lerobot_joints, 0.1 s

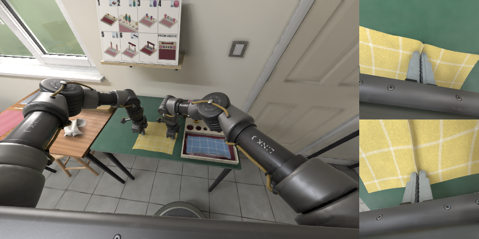R joints 81 -21 -123 44 -62 15 77, 548 68 793, 0 0 -100, 99 -10 0, 3. L joints 86 26 -120 77 -58 3 48, 572 268 793, 0 0 -100, 100 -10 0, 2. Torso joints 754. Base. Head 3 49. Camera 127 4 1448, 66 3 -75, 5 -100 0
{"right_j1.pos": 81.4, "right_j2.pos": -20.8, "right_j3.pos": -123.2, "right_j4.pos": 44.0, "right_j5.pos": -62.5, "right_j6.pos": 15.4, "right_j7.pos": 77.0, "right_grip.pos": 3, "left_j1.pos": 86.1, "left_j2.pos": 25.7, "left_j3.pos": -120.3, "left_j4.pos": 77.2, "left_j5.pos": -57.9, "left_j6.pos": 3.1, "left_j7.pos": 47.7, "left_grip.pos": 2, "t1.pos": 754.2, "forward.pos": 0.0, "left.pos": 0.0, "turn_left.pos": 0.0, "pan.pos": 2.9, "tilt.pos": 48.6}

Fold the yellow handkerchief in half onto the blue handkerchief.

{"right_j1.pos": 81.0, "right_j2.pos": -21.1, "right_j3.pos": -123.6, "right_j4.pos": 43.2, "right_j5.pos": -62.3, "right_j6.pos": 15.8, "right_j7.pos": 76.7, "right_grip.pos": 0, "left_j1.pos": 85.8, "left_j2.pos": 25.7, "left_j3.pos": -120.4, "left_j4.pos": 76.8, "left_j5.pos": -57.7, "left_j6.pos": 3.2, "left_j7.pos": 47.4, "left_grip.pos": 0, "t1.pos": 753.8, "forward.pos": 0.0, "left.pos": 0.0, "turn_left.pos": 0.0, "pan.pos": 2.9, "tilt.pos": 48.6}
